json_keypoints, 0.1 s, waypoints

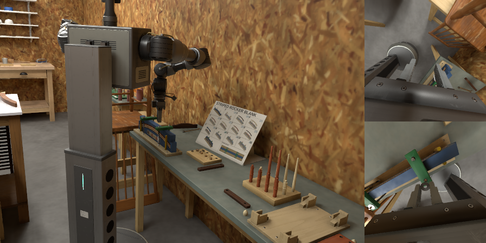R 353 -120 180, 0 0 -100, -80 -60 0, 22. L 448 315 307, 0 0 -100, 95 -32 0, 48. Base. Camera -1223 -903 667, 89 36 -27, 39 -92 5
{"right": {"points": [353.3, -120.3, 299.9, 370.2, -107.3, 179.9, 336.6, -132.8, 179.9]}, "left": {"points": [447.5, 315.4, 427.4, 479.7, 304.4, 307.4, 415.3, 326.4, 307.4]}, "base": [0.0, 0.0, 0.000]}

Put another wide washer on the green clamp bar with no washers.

{"right": {"points": [353.3, -120.4, 299.8, 361.4, -114.1, 179.9, 345.4, -126.2, 179.8]}, "left": {"points": [446.5, 316.0, 427.2, 479.7, 305.0, 307.5, 415.4, 327.0, 306.9]}, "base": [0.0, 0.0, -0.001]}
